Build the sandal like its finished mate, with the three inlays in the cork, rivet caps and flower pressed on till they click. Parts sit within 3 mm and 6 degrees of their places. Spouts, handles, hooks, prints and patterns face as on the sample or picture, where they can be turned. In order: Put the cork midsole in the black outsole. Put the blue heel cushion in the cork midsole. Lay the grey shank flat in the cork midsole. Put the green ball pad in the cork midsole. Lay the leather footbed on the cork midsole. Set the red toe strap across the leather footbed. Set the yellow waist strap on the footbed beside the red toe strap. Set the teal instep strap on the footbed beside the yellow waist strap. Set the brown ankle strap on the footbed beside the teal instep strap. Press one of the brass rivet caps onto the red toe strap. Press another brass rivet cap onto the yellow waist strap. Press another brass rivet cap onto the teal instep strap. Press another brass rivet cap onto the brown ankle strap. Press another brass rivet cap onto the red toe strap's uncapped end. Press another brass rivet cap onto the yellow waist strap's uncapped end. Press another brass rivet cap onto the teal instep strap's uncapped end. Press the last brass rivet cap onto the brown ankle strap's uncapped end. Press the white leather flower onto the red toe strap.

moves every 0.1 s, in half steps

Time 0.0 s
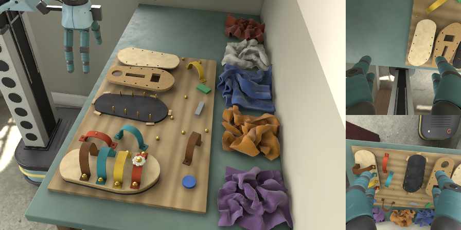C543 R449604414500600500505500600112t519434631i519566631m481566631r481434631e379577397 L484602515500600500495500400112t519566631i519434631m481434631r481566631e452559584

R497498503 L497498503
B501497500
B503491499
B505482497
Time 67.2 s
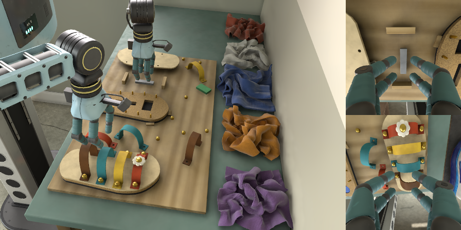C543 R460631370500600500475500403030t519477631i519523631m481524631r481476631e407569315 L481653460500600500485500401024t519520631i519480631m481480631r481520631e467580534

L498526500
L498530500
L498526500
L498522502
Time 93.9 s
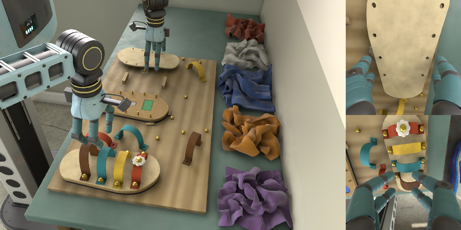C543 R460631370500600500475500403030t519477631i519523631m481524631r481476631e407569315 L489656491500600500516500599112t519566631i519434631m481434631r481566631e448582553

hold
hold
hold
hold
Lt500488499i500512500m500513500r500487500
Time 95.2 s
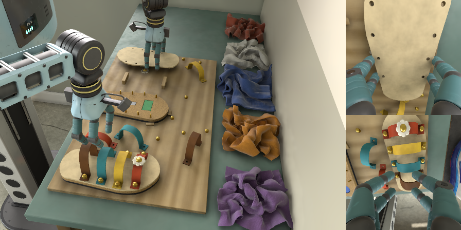C543 R460631370500600500475500403030t519477631i519523631m481524631r481476631e407569315 L489655490500600500518500598100t519557631i519442631m481445632r481554632e449582553

L489474475500538500500e513486492
L485480464500556500500i500529503
L482484456500566500500
L479486450500572500500
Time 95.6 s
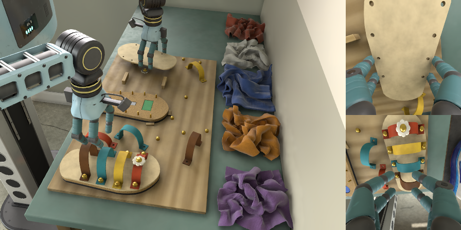C543 R460631370500600500475500403030t519477631i519523631m481524631r481476631e407569315 L486652485500600500547500588100t519557631i519441632m481445632r481554632e451581551

L479488448500574500500
L479488448500576500500
L479490448500576500500
L479490448498576500500
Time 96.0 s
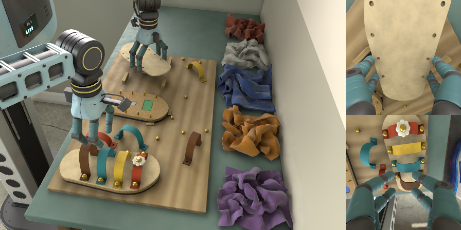C543 R460631370500600500475500403030t519477631i519523631m481524631r481476631e407569315 L483650476500600500579500561100t519557631i519441632m481445632r481554632e456581547

L477492449498576500500
L477492449500576500500e532490467
L479492448500576498500
L479494448500576498500
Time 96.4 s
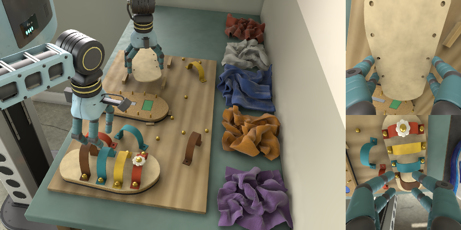C543 R460631370500600500475500403030t519477631i519523631m481524631r481476631e407570315 L480649468500600500598500522100t519557631i519441632m481445632r481554632e461580541

L479494448500576500500
L479496450500576500500
L479496450500576500500
L479496448498576500500
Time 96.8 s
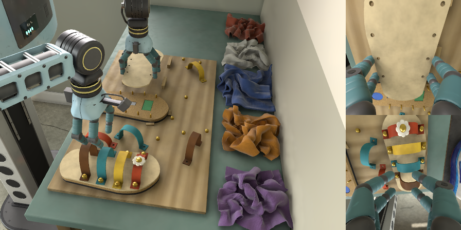C543 R460631370500600500475500403030t519477631i519523631m481524631r481476631e407570315 L477648459500600500598500479100t519557631i519441632m481445632r481554632e466580534

L477496449498576500500
L477498449500576500500
L479498448500574500500
L479500448500574500500e523492450
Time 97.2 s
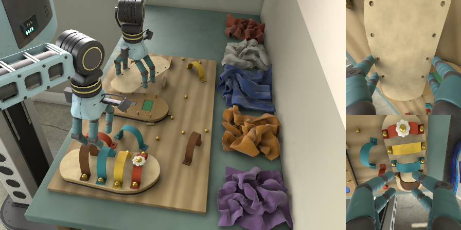C543 R460631370500600500475500403030t519477631i519523631m481524631r481476631e407570315 L474648450500600500580500440100t519557631i519441632m481445632r481554632e470580527

L479500450500576500500
L479502450498576498500r500478502
L479502450498576498500
L477502449498576500500
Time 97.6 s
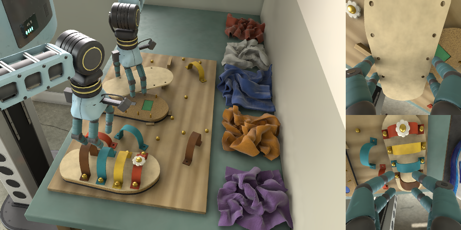C543 R460631370500600500475500403030t519477631i519523631m481524631r481476631e407569315 L471649442500600500548500412100t519557631i519441632m481445632r481554632e474579518

L479502448500576500500
L479502448500576500500
L479504450500574498500
L480508456498566498500
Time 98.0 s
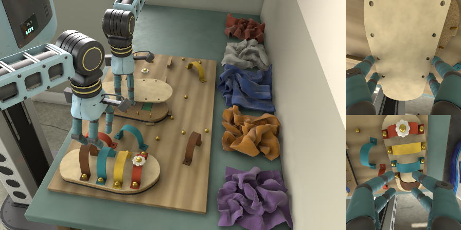C543 R460631370500600500475500403030t519477631i519523631m481524631r481476631e407569315 L467649433500600500507500400100t519557631i519441632m481445632r481554632e476580509

L483514468498554500500
L489514479498538500500
L495510491
hold
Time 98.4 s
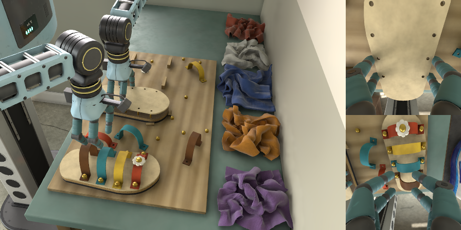C543 R460631370500600500475500403030t519477631i519523631m481524631r481476631e407569315 L466651430500600500487500401100t519557631i519441632m481445632r481554632e476581504

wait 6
L499500504
hold
hold
hold
L496502503502502498500t500481503m500523502r500479502
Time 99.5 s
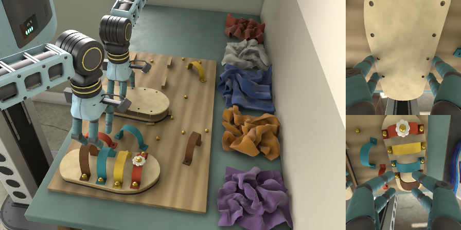C543 R460631370500600500475500403030t519477631i519523631m481524631r481476631e407569315 L466652430500600500486500401100t519557631i519441632m481445632r481554632e476581504

L494504501501502496500
L494508501501502496500
L494510503
L496512503
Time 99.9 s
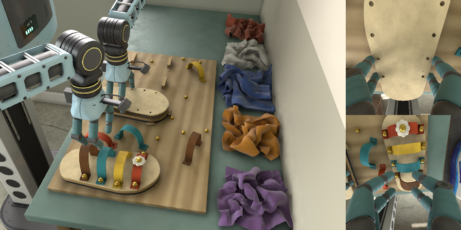C543 R460631370500600500475500403030t519477631i519523631m481524631r481476631e407569315 L465653430501600501485501401100t519557632i519441632m481445632r481554633e476581503

L498514502
L498514502
L498516502
L498512502
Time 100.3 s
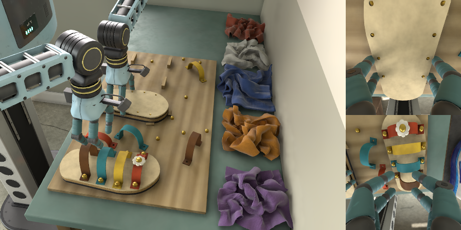C543 R460631370500600500475500403030t519477631i519523631m481524631r481476631e407569315 L465655430502600501485501401100t519557632i519441632m481445632r481554633e476583503

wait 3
Lt500486502i500523503m500517502r500485501
Lt500495501i500507502m500506501r500495501
Lt500501500i500499500m500499500r500501500
Lt500503500i500497500m500497500r500503500
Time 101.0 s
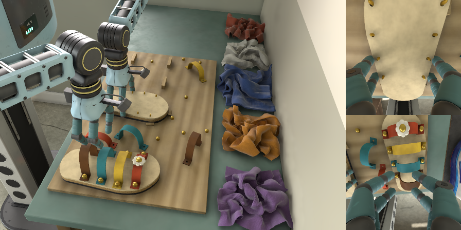C543 R460631370500600500475500403030t519477631i519523631m481524631r481476631e407569315 L465656430502600501485501401103t519559631i519440632m481444632r481556632e476583503

Lt500505500i500496500m500495500r500505500
Lt500506500i500495500m500491500r500508500
hold
Lm500495499r500505499
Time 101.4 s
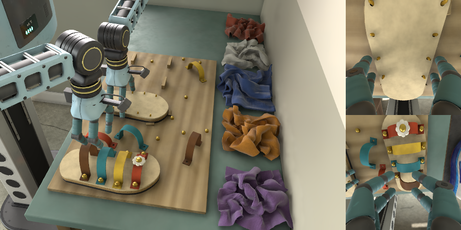C543 R460631370500600500475500403030t519477631i519523631m481524631r481476631e407569315 L465656430502600501485501401112t519566631i519434631m481435632r481564632e476583503

L498496502
L498484502
L498470502
L498454502
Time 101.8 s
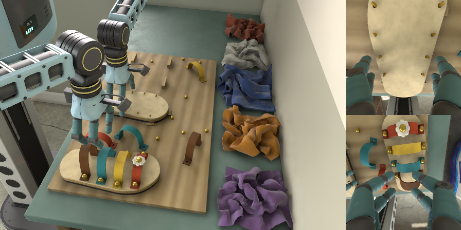C543 R460631370500600500475500403030t519477631i519523631m481524631r481476631e407569315 L465654430502600500485501401112t519566631i519434631m481434631r481565631e476582503

L498444500r500501500
L498446502
L498454502
L498470502
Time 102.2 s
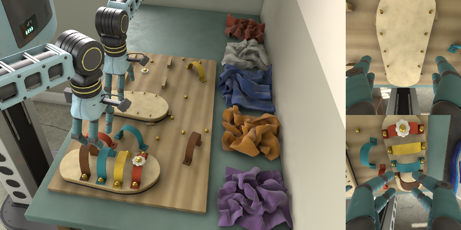C543 R460631370500600500475500403030t519477631i519523631m481524631r481476631e407569315 L465645430502600500485501401112t519566631i519434631m481434631r481566631e476578504

hold
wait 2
L500498502
hold
R498500502 L498500502
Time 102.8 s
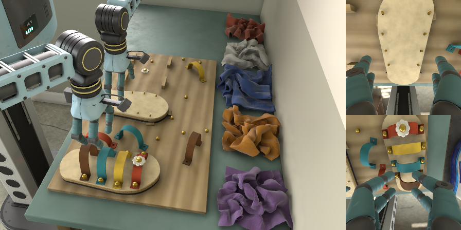C543 R460631370500600500475500403030t519477631i519523631m481524631r481476631e407569315 L465644430502600501485501401112t519566631i519434631m481434631r481566631e476577504

Re504490501 Le502492498
Re504484499 Le501484496
Re506474501 Le501478496
Re506468499 Le499478494
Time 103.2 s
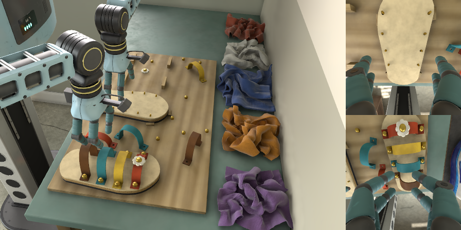C543 R460632370500600500475500403030t519477631i519523631m481524631r481476631e408567315 L465644430502600501485501401112t519566631i519434631m481434631r481566631e476575504

Re508468501 L498500502e499478496
Re508470501 Le499480496
R498498502 L498498502
hold
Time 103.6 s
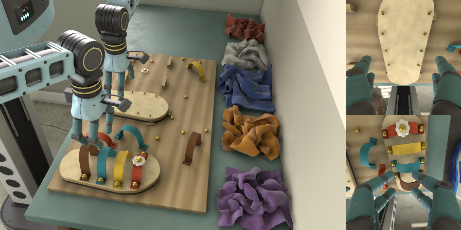C543 R460632370500600500475500403030t519477631i519523631m481524631r481476631e409563315 L465644430502600501485501401112t519566631i519434631m481434631r481566631e476572503

hold
hold
R491504521 L514496514500484500500
R485512540e532488510 L532494530500466500500
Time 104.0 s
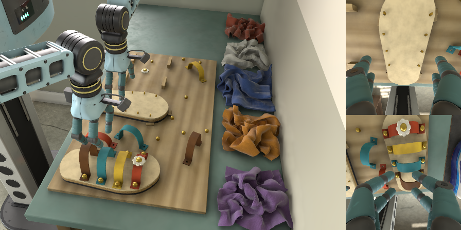C543 R459632371500600500475500403030t519477631i519523631m481524631r481476631e409562315 L466644431502600501489501401112t519566631i519434631m481434631r481566631e476572504

R477528566 L551492545500446500500
R473542582 L562492556500432500500
R470554587 L569492559500426498500
R471558581 L571492561500424498500
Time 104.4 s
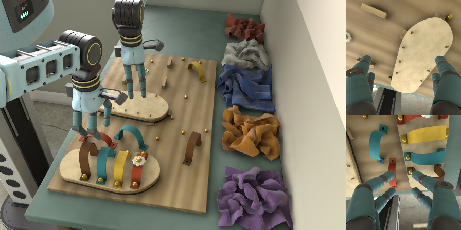C543 R456639383500600499475499403030t519477631i519523631m481524631r481476631e420561319 L477643439501600501526501403112t519566631i519434631m481434631r481566631e475571512

R477552564 L571492561500422498500
R481544549 L571492563500422500500
R488528530 L571494563500422500500
R492514515 L571494561500422500500
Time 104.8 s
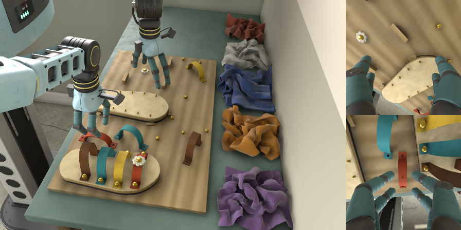C543 R453646391500600500475500403030t519477631i519523631m481524631r481476631e429563323 L488642449501600501565500424112t519566631i519434631m481434631r481566631e473571521

L571496561500422498500
L571498561500422498500
L571500563500422498500
L571502563500422500500e489496524
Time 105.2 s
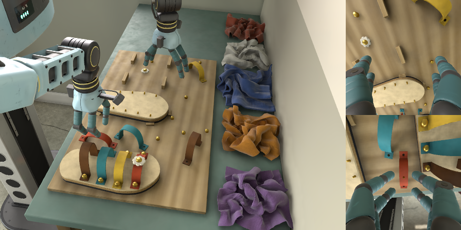C543 R453646391500600500475500403030t519477631i519523631m481524631r481476631e429564324 L500642459500600501591500459112t519566631i519434631m481434631r481566631e470571527

L571504561500424500500
L571504561500424498500
L571506561500424498500
L571508561500422498500
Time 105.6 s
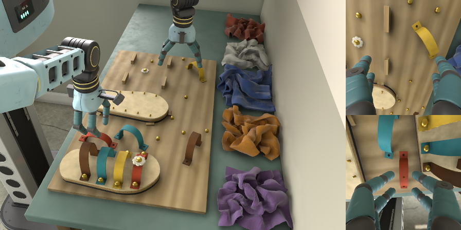C543 R453646391500600500475500403030t519477631i519523631m481524631r481476631e429564324 L512643469500600501600500501112t519566631i519434631m481434631r481566631e469571529

L571508561498422498500
L569508559498424498500
L562508554500432498500
L551506545500442500500
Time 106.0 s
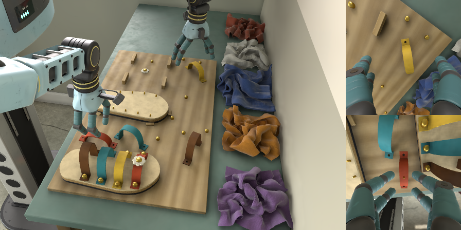C543 R453646391500600500475500403030t519477631i519523631m481524631r481476631e429564324 L523644478500600500591500542112t519566631i519434631m481434631r481566631e469572530

L532504530500462500500
L516500516
hold
hold
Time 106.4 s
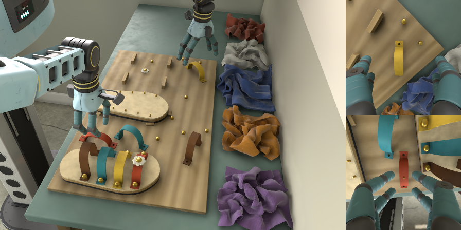C543 R453646391500600500475500403030t519477631i519523631m481524631r481476631e429564324 L527645481500600500585501553112t519566631i519434631m481434631r481566631e469573529

hold
hold
hold
L498500498
R498500498
L498498498
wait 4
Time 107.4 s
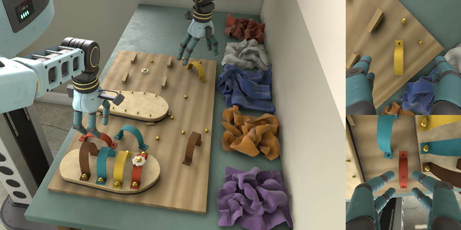C543 R453646391500600500475500403030t519477631i519523631m481524631r481476631e429564323 L527645481500600500585500552112t519566631i519434631m481434631r481566631e469573529

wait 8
R498508500 Lt500494500i500506500m500506500r500494500
R498518500 Lt500488500i500512500m500512500r500488500
R498526500 Lt500489500m500512500
R498528500e511508509 Lt500490499i500510499m500511499r500490499
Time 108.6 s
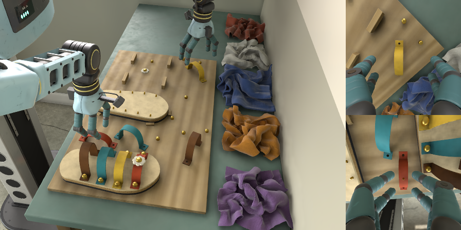C543 R453648391500600500475500403030t519477631i519523631m481524631r481476631e430565324 L527645481500600500585500552095t519555632i519444632m481444632r481557632e469573529

R498526500e511506509 Lt500489499i500510499m500511499r500490499
R498524500500500500500 Lt500489496i500511499m500511496r500489499
R498520498 Lt500487488i500511492m500512489r500488492
R498516500 Lt500483482i500514486m500518482r500486486
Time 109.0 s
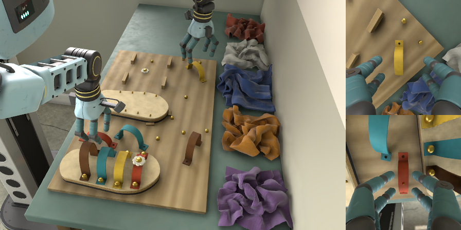C543 R453653391500600500475500403030t519477631i519523631m481524631r481476631e431566325 L527645481500600500585500552069t519541627i519456630m481457627r481544630e469573529

Lt500486485i500516483m500515484r500484483
Lt500490489i500513486m500511488r500487486
Lt500497496i500509490m500508493r500491490
Lt500498498i500507494m500502497r500493494
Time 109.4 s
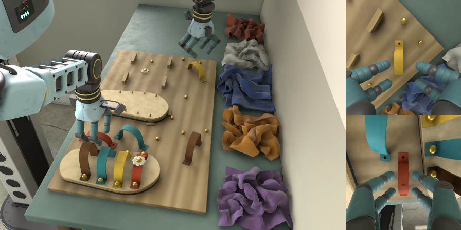C543 R453654391500600500475500403030t519477631i519523631m481524631r481476631e432567325 L527645481500600500585500552037t519526610i519473612m481474611r481527612e469573529

Lt500498499i500502497m500503498r500498497
Lt500499500i500499500m500499500r500501500
Rt500502500i500498500m500498500r500502500 Lt500497499i500503499m500504498r500497499
Rt500511500i500489500m500488500r500511500 Lt500500499i500501499m500501499r500499499
Rt500504499i500494499m500494499r500506499 Lt500496498i500506497m500506497r500493497
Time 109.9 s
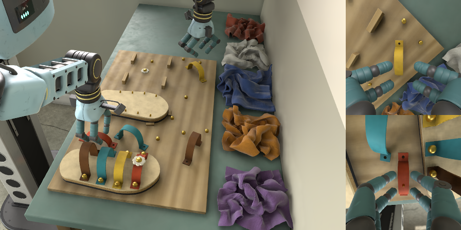C543 R453654391500600500475500403020t519482632i519518631m481518631r481482631e432567325 L527645481500600500585500552031t519523609i519477609m481477609r481524609e469573529

Rt500505500i500495500m500495500r500505500 Lt499500500i500501500m500500501r500499500
Rt500502499i500498499m500498499r500502499 Lt500500501m500499500
Rt500506498i500493498m500493498r500507498 Lt500501501i500498501m500498501r500502501
Rt500509497i500488496m500488496r500512496
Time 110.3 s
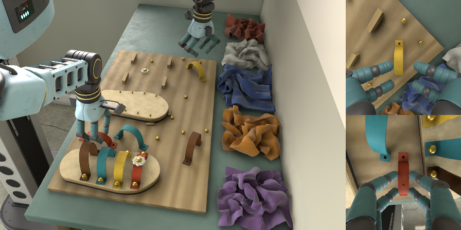C543 R453654391500600500475500403017t519484631i519517631m481517631r481484631e432567325 L527645481500600500585500552029t518523609i519477609m481477609r481522609e469573529

Rt500509497i500486495m500486495r500514495
hold
R498486498
R498462500
R498438500500504500500
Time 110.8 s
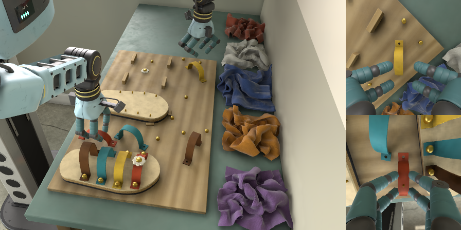C543 R453651391500600500475500403016t519485631i519516631m481516631r481484631e431566325 L527645481500600500585500552030t518523609i519477609m481477609r481523609e469573529

R500420502500510500500
R510416511500526500500
R523420523498544500500
R540436539498560502500e541466533 L498500500
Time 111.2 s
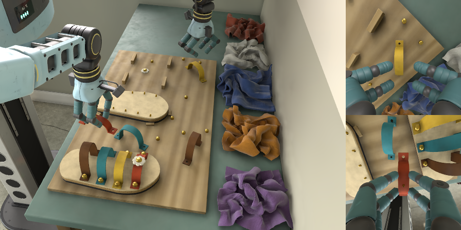C543 R455638393500600500460500408016t519485631i519516631m481516631r481484631e429561324 L527644480500600500585500552030t518523609i519477609m481477609r481523609e469573529

R556454555500570502500e559472550
R568476565500576500500e569482559
R572492571500576498500e572494569
R572506571500576498500e568500571
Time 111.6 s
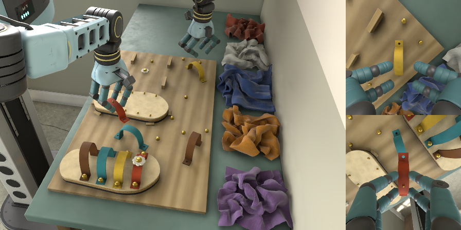C543 R466634403499600499426499433016t519485631i519516631m481516631r481484631e440557333 L527645481500600500585500552030t518523609i519477609m481477609r481523609e469573529

R572516571502576498500
R572524569502578498500
R572530569502578498500
R570536567500576498500
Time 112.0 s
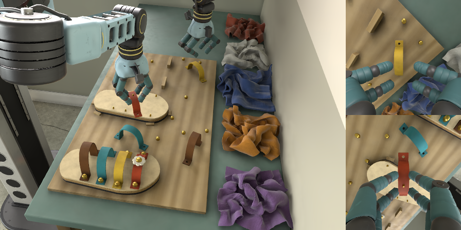C543 R478638414499600499405499470016t519485631i519516631m481516631r481484631e450559345 L527645481500600500585500552030t518523609i519477609m481477609r481523609e469573529

R570540565500576498500
R561538558502568498500
R553534549501558496500
R537524533501542496500
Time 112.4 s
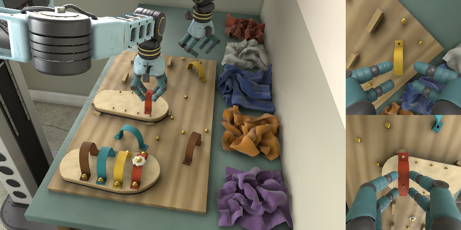C543 R488644424499600500400499507016t519485631i519516631m481516631r481484631e456564357 L527645481500600500585500552030t518523609i519477609m481477609r481523609e469573529

hold
R507506505i500486494
hold
hold
hold
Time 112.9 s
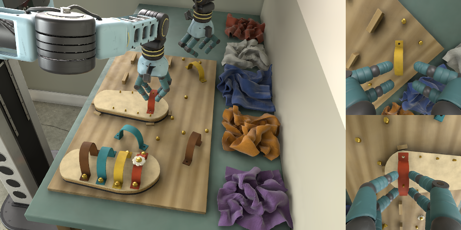C543 R490645425500600500401500514015t519485631i519516631m481516631r481484631e457565360 L527645481500600500585500552030t518523609i519477609m481477609r481523609e469573529

R498500498500500500500
hold
R498500498
R497504496500500502500
R497506496
R497510496
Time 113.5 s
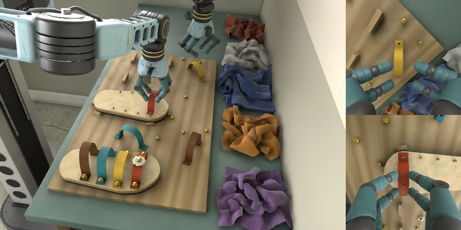C543 R490646425499600500401499514015t519485631i519516631m481516631r481484631e457566360 L527645481500600500585500552030t518523609i519477609m481477609r481523609e469573529

R498510498
R498512498
R498510498
R498510498
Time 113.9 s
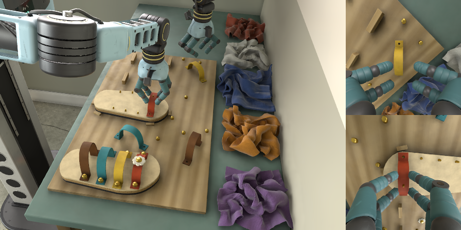C543 R490648425499600500401499514015t519485631i519516631m481516631r481484631e457567361 L527645481500600500585500552030t518523609i519477609m481477609r481523609e469573529

R498508498
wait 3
Ri500487495r500512495
Rt500503499i500494498m500494498r500506498
Rt500499500i500501500m500501500r500499500
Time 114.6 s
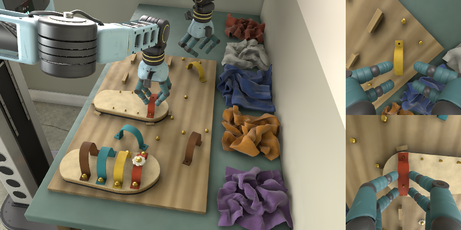C543 R490649425499600500401499514016t519484631i519517631m481516631r481484631e457568361 L527645481500600500585500552030t518523609i519477609m481477609r481523609e469573529

Rt500498500i500502500m500503500r500498500
Rt500496500i500504500m500504500r500496500
hold
Ri500502500
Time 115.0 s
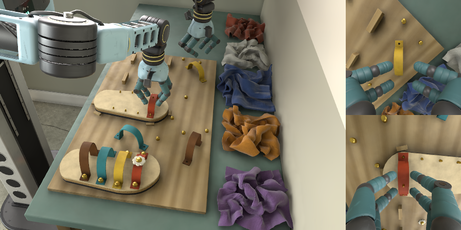C543 R490649425499600500401499514024t519480631i519520631m481520631r481480631e457568361 L527645481500600500585500552030t518523609i519477609m481477609r481523609e469573529

Rr500498500
Rt500499500m500501500
R497486496502496500500i500501500 L497504494
R497468490502492500500 L496514484
R493458467500478500500 L493524479
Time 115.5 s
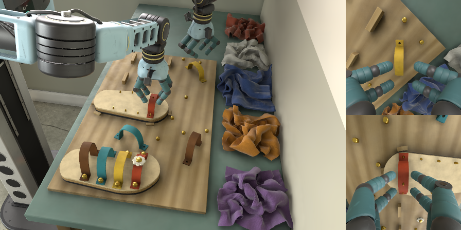C543 R490646424499600501401499511026t519479631i519521631m481521631r481479631e457567360 L527646480500600500585500552030t518523609i519477609m481477609r481523609e469574528

R489458433500458500500 L492528475
R485464403500440500500 L493522479
R482468381500428500500e451474408 L496512486500498498500
R480474371500422500500
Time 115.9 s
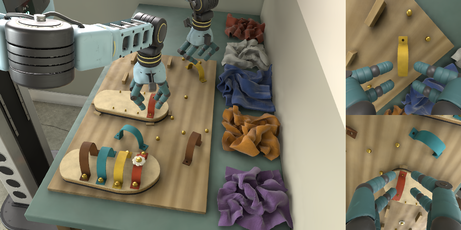C543 R488640409500600500402500479026t519479631i519521631m481521631r481479631e452563348 L526650477500600500585500553030t518523609i519477609m481477609r481523609e470575526

R480478370500420500500
R480482368500420500500
R480486368498420500500
R480492370498420500500
